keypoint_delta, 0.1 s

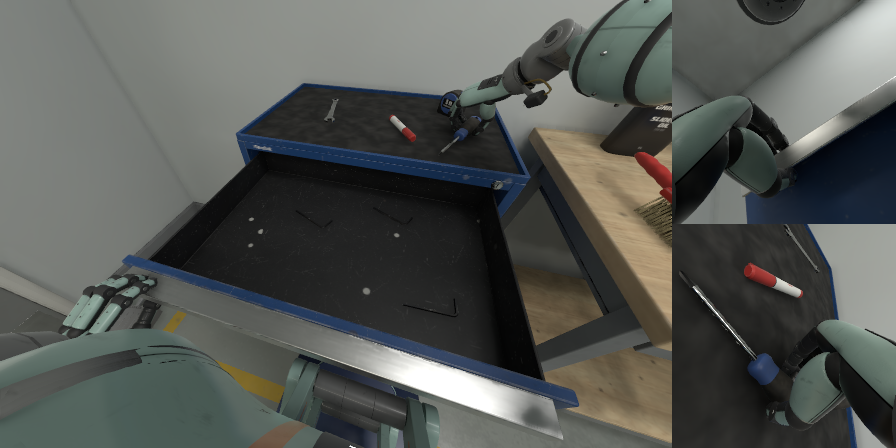R 336 256 576, 25 92 31, -79 1 61, 29, tips 16 24 124, 18 68 125, 3 67 125, -12 64 121. L -281 315 161, 29 -4 96, 0 100 4, 10, tips 15 -36 123, 21 -61 124, 3 -61 123, -13 -61 120. Camera 396, 0 73 68, 100 0 0

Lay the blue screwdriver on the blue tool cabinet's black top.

R500501501504500497497500502t499500500i499500500m500501500r500501500 L505498517501495500501515501t505466483i499524489m502511496r500504499
